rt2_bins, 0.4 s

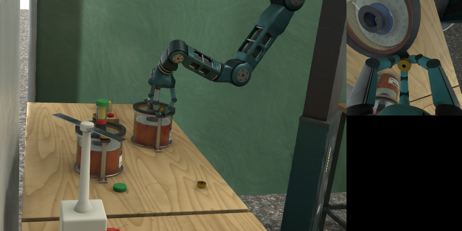R 395 327 160, -1 -2 -100, -94 33 1, 22, tips 0 -20 151, 17 10 152, -16 9 151. Base. Camera -459 1856 660, 44 -85 -28, -87 -48 9

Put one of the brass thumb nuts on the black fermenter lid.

0 123 128 129 130 126 143 173 128 116 129 138 134 128 118 134 129 128 128 128
